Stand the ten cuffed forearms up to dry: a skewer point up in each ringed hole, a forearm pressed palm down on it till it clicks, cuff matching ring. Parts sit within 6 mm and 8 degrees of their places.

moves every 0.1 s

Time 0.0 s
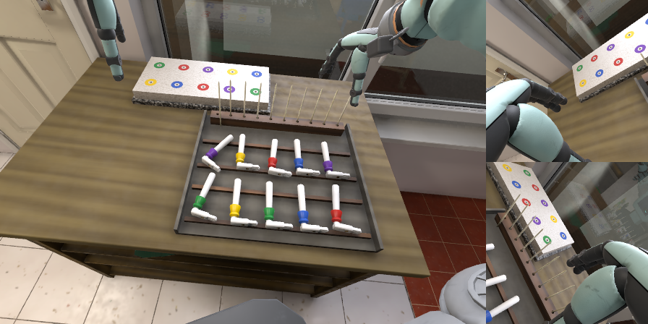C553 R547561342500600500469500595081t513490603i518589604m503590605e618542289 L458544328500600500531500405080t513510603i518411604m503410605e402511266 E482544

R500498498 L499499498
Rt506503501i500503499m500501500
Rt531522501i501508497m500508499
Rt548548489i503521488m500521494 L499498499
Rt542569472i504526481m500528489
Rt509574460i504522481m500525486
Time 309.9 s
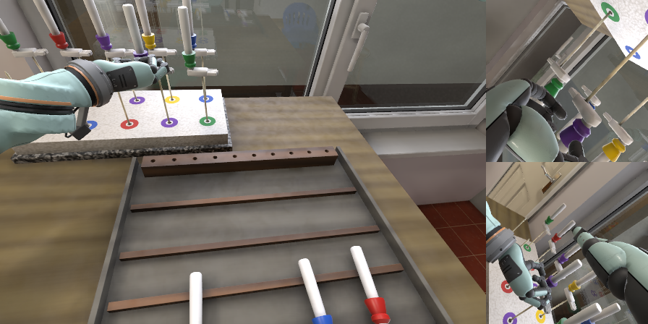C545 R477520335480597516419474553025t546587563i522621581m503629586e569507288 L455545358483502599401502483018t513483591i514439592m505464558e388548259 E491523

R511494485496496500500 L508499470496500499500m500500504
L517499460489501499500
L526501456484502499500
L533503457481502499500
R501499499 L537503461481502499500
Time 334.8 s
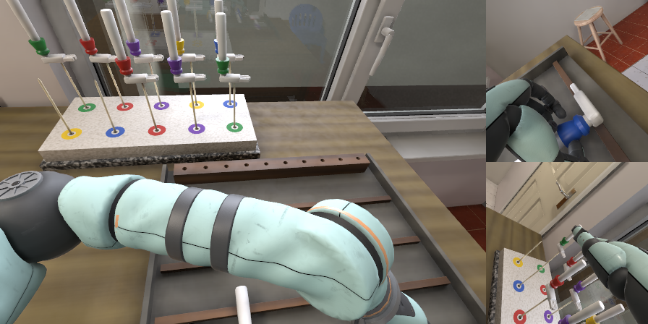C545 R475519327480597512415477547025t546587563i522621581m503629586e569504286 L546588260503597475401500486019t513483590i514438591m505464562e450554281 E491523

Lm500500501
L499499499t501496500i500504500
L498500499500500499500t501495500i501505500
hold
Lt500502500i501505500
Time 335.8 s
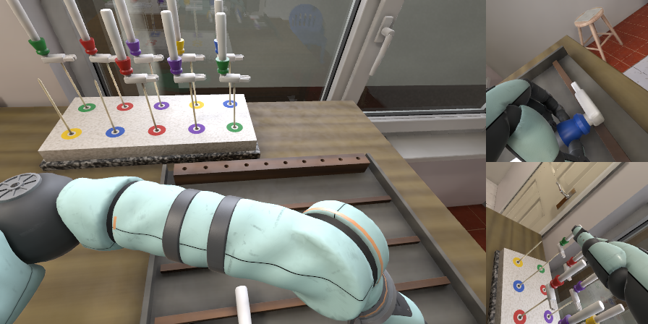C545 R474519327480597512415477547025t546587563i522621581m503629586e569504286 L546588260504597475401500486014t514482590i515448592m505464562e450554281 E491523

Lt500493499i501505497m500500497
Lt500491498i501507496
Lm500500497
Lt501492498i502509497m500500497
Lt501493497
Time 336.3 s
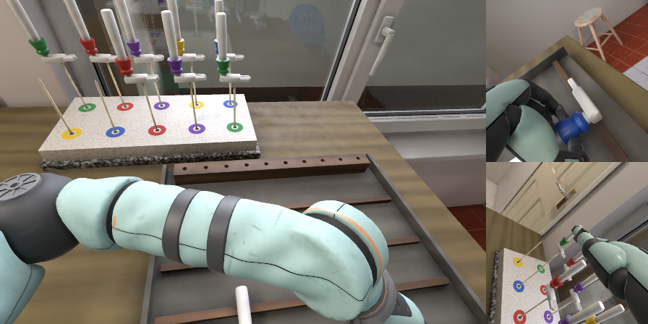C545 R475519327480597512415477547025t546587563i522621581m503629586e569504286 L546588260504597475401501486010t514478591i515448591m505464558e450554281 E491523

Lm500500497
Li501509496
hold
R503501499 L500495498t500494497m500500498
R513507501501499501500 L500482498
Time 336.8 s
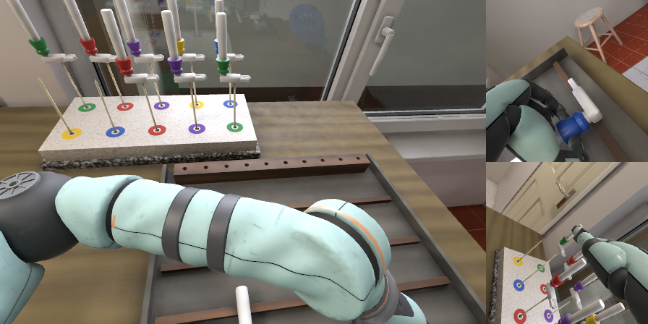C545 R476520327479597512415476547025t546587563i522621581m503629586e570505286 L546586260504597475401501486009t515478591i515448592m505463554e450554281 E491523

R523513503501499502500 L497472503501500500500
R532518505501499503500 L489471517503501501500m500499499
R537522505501498503500 L479476531506500501500
R540524506501498503500 L473482538510500501500
R539523506501499503500 L470486539514500502500
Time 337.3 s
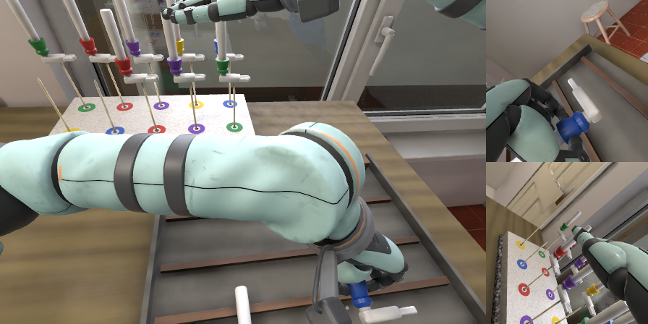C545 R495532330473595514415470544025t546587563i522621581m503629586e588515285 L536574274503599487401501486010t515478591i515448592m505463553e442544282 E491523

R535521505501499502500 L470485536516500503500e475492499
R530517504501499502500e523514491 L472482531518500503500
R523513503501499501500 L476479525519500503500
R516509502501499501500 L480480519518500503500
R508504500 L484487517516500503500
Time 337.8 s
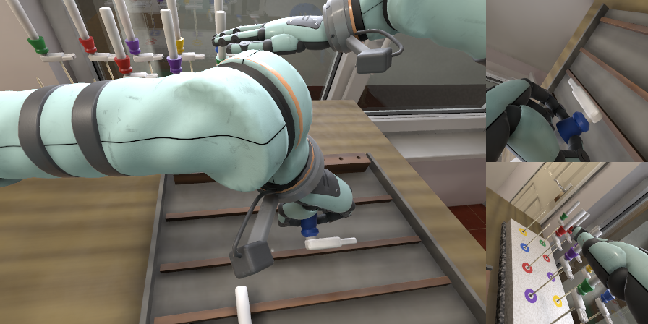C545 R508540333469594515416465542025t546587563i522621581m503629586e602522280 L523565291498598520401501486010t515478591i515448592m505463553e430537281 E491523

L488495515513500502500
L494498508507500501500
L498499502
R499498499
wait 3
L499499498
hold
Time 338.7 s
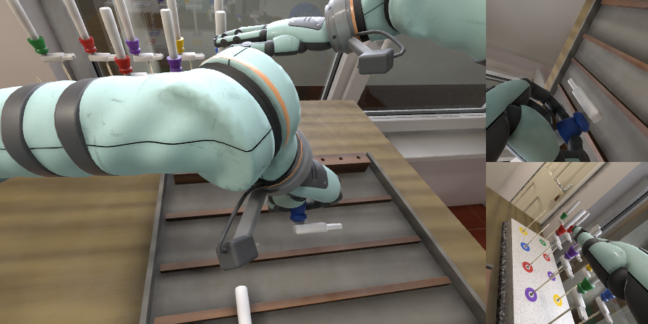C545 R509540333469594515416466542025t546587563i522621581m503629586e602522279 L521565294496596529401500486010t515478591i515448592m505463553e428536280 E491523

hold
hold
B500505500
B501517500
B501531500
B501543501
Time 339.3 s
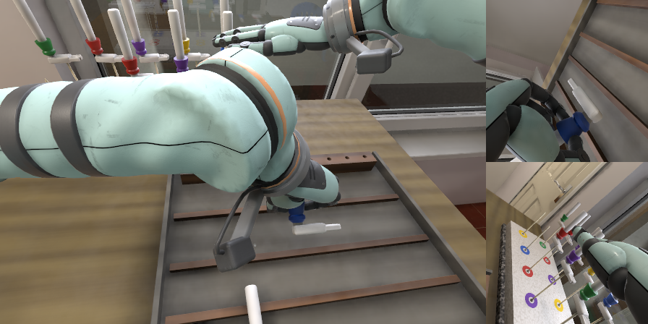C545 R508540333469594515416465542025t546587563i522621581m503629586e600522279 L520565294496596529401500486010t515478591i515448592m505463553e425536279 E491523

Lt499493496i501508497 B502552501
B502557501
B502557501
B502553501
B502544500
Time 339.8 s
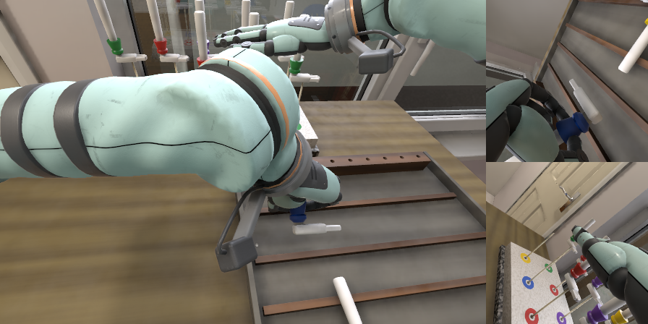C545 R509540333470594515416466542025t546587563i522621581m503629586e603522279 L521565294496596529401500486010t514477591i515447592m505463553e429536280 E491523

B501532500
B501518501
hold
hold
hold
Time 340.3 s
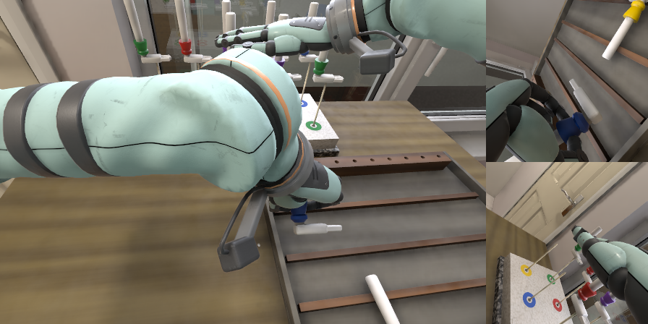C545 R509540333469594515416466542025t546587563i522621581m503629586e603522279 L521565294496596529401500486010t514477591i515447592m505463553e428536280 E491523

hold
hold
hold
hold
hold
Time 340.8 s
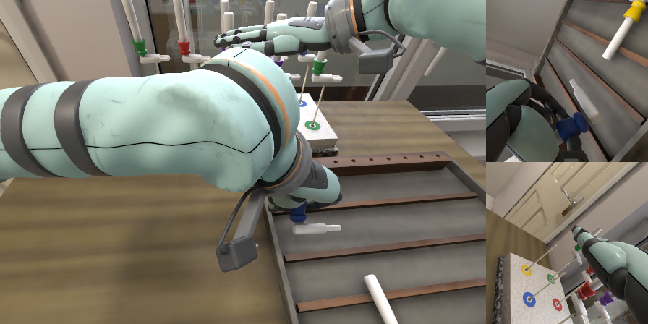C545 R509540333469594515416466542025t546587563i522621581m503629586e603522279 L521565294496596529401500486010t514477591i515447592m505463553e428536280 E491523

E493500
E472497
E444492
E427490
E431490
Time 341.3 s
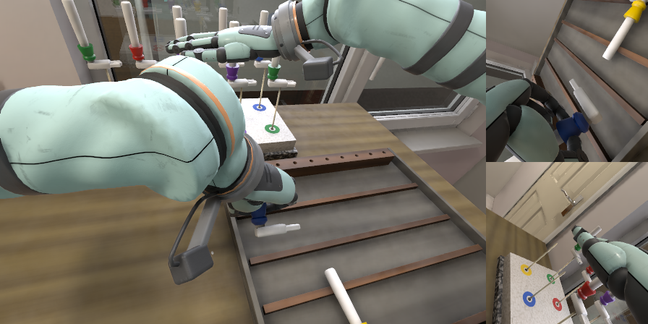C542 R490541333467594510410466526025t546587563i522621581m503629586e591523296 L508566296491596528405500469010t514477591i515447592m505463553e419537266 E481521

E454494
hold
hold
hold
hold
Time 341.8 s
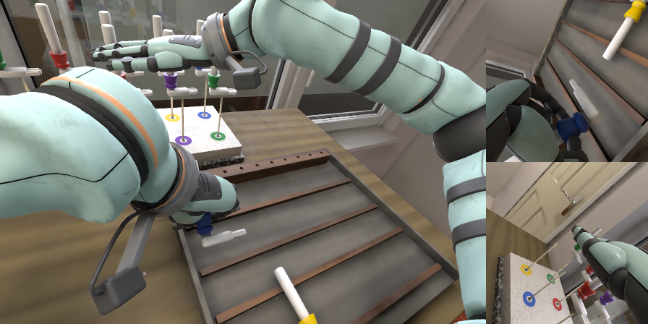C540 R474542330466594505407466513025t546587563i522621581m503629586e580524309 L498567297487596526411500455010t514477591i515447592m505463553e414538254 E471520

hold
hold
R489492501501503500500 L488492503504500502500
R477486505503506500500 L476486508508500504500
R468480506504508500500 L465483508511500505500
R463475508504510500500 L457482508513500506500
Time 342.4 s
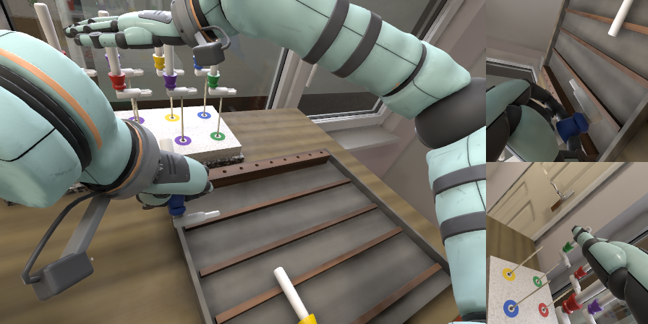C540 R463536333467594511408465520025t546587563i522621581m503629586e571521310 L486561301481591538411501455010t514477591i515447592m505463553e408537249 E471520

R461471509505511500500 L454482512514500507500
R460470509505511500500 L455483517515500508500
R460471509505511500500 L457483520515500508500
R460474510506511500500 L458482522516499508500
R463483509505510500500 L459481525516499508500
